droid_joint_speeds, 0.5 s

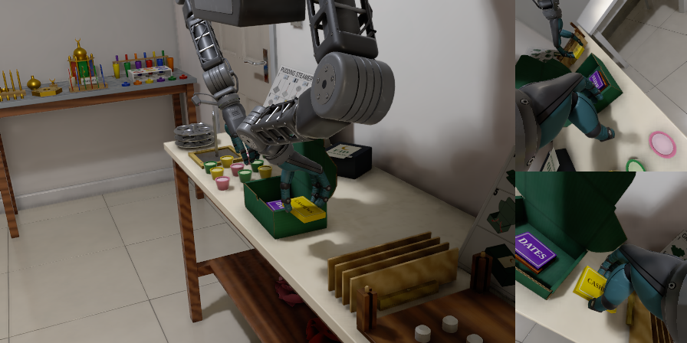R joints -20 49 -85 122 -55 -78 99, 47 -140 912, 0 -5 -100, 100 4 0, 53, tips 15 8 124, 21 75 126, 4 77 125, -12 73 122. L joints 0 78 -94 130 -34 -23 21, 41 215 927, 22 9 -97, 4 99 10, 66, tips 15 -7 125, 21 -87 125, 4 -87 126, -13 -88 122. Torso joints 593. Base. Camera -488 -1181 1427, 35 87 -35, 92 -40 -5

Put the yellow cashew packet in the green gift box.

[0.06, -0.70, 0.01, -0.34, 0.07, -0.21, -0.25, 0.60, 0.000, 0.000, 0.000, 0.000, 0.000, 0.000, 0.000, 0.000, 0.000, 0.000, -0.003, 0.000, 0.00, -0.01, 0.00, -0.01, 0.00, 0.00, 0.00, 0.32, 0.000, 0.000, 0.000, 0.000, 0.000, 0.000, 0.000, 0.000, 0.000, 0.000, 0.000, 0.000, 0.003, 0.000, 0.000, 0.000]
